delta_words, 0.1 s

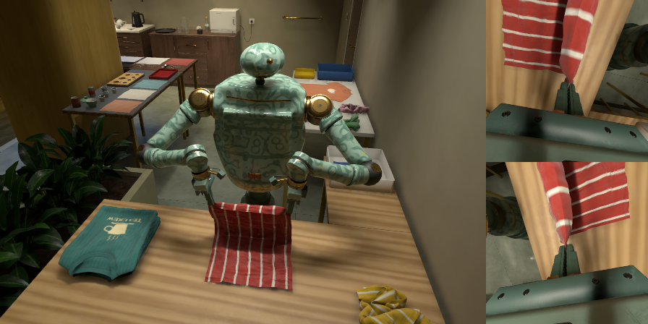R -127 803 1044, 21 98 -1, -15 3 -99, 3. L 179 805 997, -9 99 5, 16 -4 99, 2. Base. Camera 1801, 0 51 86, 100 0 0

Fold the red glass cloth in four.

R left 2 down 10 near 31 tipnear 6 cw 1 tipleft 1 open 3 L left 2 down 10 near 31 tipnear 6 tipleft 1 close 2 B500500500
